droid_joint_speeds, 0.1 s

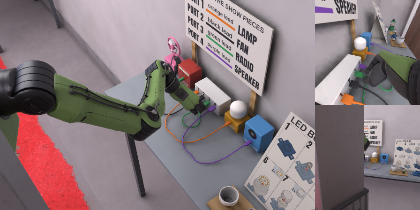R joints 5 43 73 -98 154, 338 -627 41, 21 -46 -86, -91 -42 0, 5, tips 15 33 124, 16 61 126, 6 44 74, -10 40 66. Torso joints 824. Base. Camera -613 -414 1127, 67 -4 -74, -14 -99 -8

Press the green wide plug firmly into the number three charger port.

[0.07, -0.03, -0.10, 0.00, -0.05, 0.95, 0.000, 0.000, 0.000, 0.000, 0.000, 0.000, 0.000, 0.000, 0.000, 0.000, 0.000, 0.000, 0.000, 0.000, 0.000, 0.00]
